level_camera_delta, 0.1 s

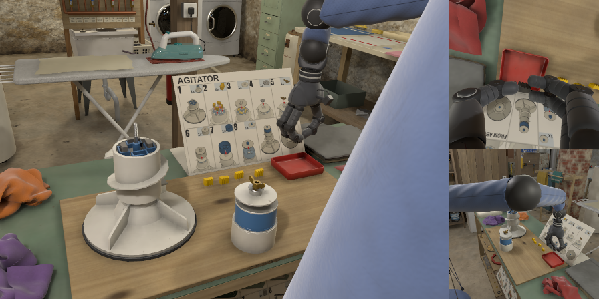R 248 457 1022, -1 100 0, -84 -1 -55, 16, tips 0 -21 159, 15 15 159, -15 20 161. Camera 576, 2 44 90, 100 -5 0

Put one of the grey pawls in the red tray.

R525537521501500500485t500503499i500500500m500495498
